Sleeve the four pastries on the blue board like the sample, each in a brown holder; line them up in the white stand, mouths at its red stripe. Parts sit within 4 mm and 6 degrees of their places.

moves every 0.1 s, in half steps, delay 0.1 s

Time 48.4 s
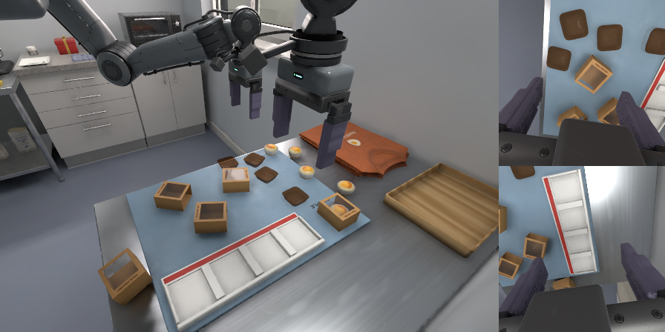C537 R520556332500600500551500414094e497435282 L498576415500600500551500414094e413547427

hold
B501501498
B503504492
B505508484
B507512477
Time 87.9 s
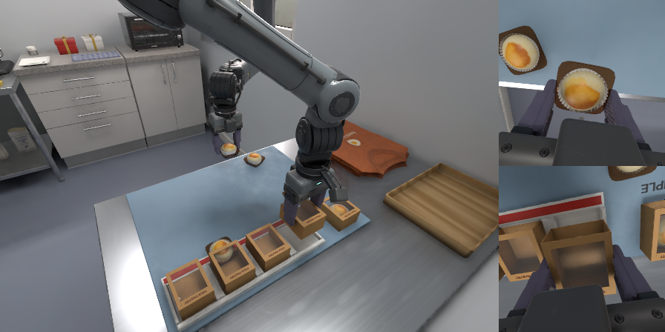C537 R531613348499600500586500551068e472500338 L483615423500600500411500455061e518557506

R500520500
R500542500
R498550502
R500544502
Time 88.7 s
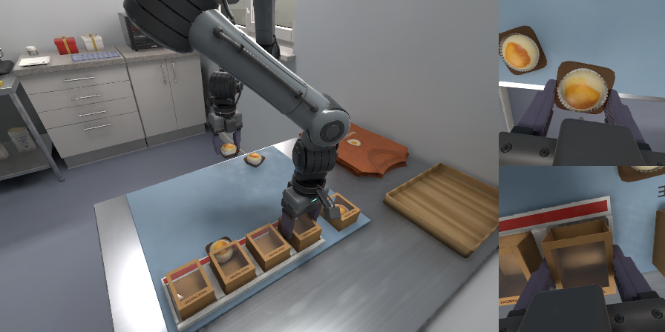C537 R531625348500600500586500551068e474508344 L483615423500600500411500455061e518557506

hold
hold
hold
hold
R500476500
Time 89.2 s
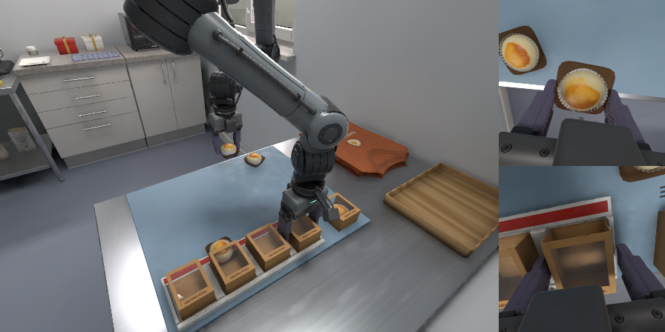C537 R531626348500600500586500551084e474508344 L483615423500600500411500455061e518557506

R500452506500508500500
R504452526500536500500e493478483
R506468552500566502490e498498498
R510484567500584502500e501520512
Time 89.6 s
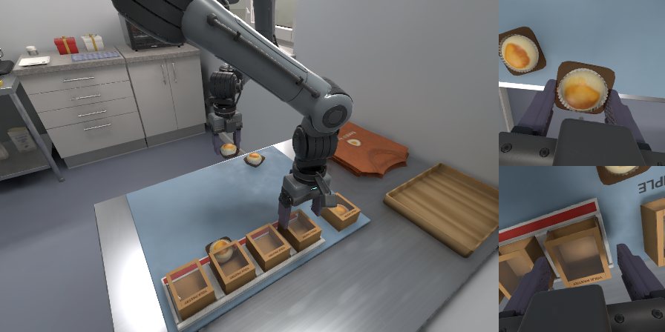C537 R531617352500600500594500534084e472504341 L483615423500600500411500455061e518557506

R510496569500590500500e501530518
R508502570500592500500
R508504568500592500500
R508504570500590500500
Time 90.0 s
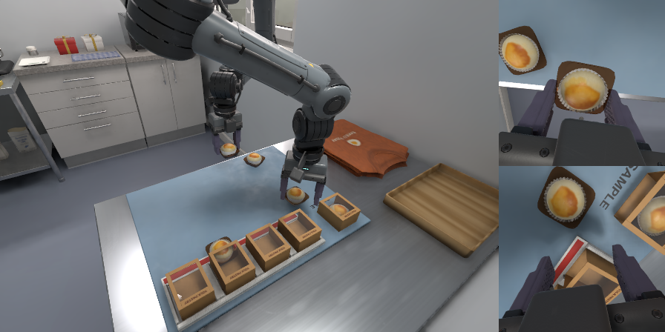C537 R534616369500600500591500458074e473512346 L483615423500600500411500455061e518557506

R508504568500586500500
R506502554500570500500
R505502536500550500500
R503500516500526500500
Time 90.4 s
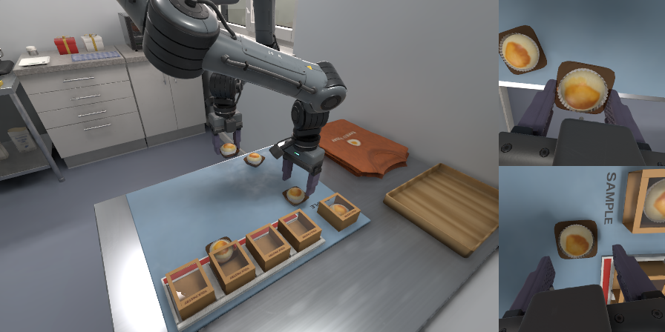C537 R535617380500600500560500420074e474518351 L483615423500600500411500455061e518557506

R500500506502508500500
R500500500
hold
R500502498
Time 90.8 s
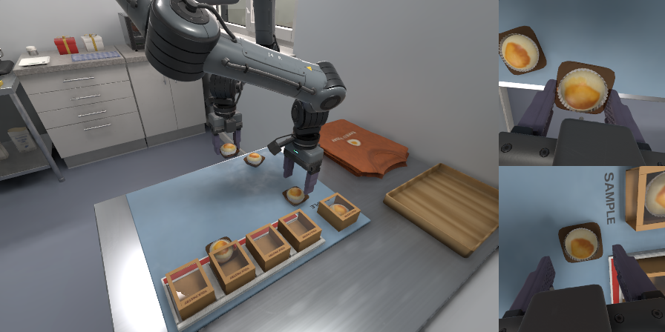C537 R535617381500600500554500416074e474520352 L483615423500600500411500455061e518557506

R496514496
R490528495
R488536495
R490538495
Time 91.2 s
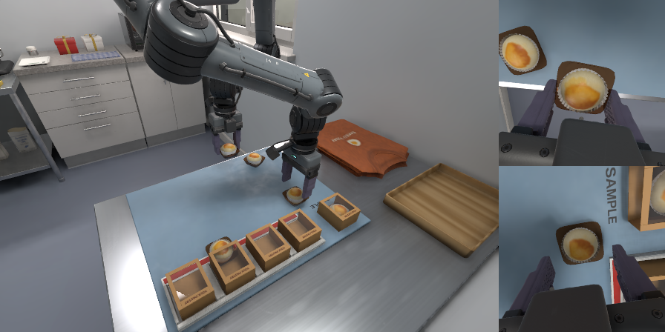C537 R533622380500600500554500416074e473522353 L483615423500600500411500455061e518557506

R494536497
R498532498
R500522500
R500514500498500500484
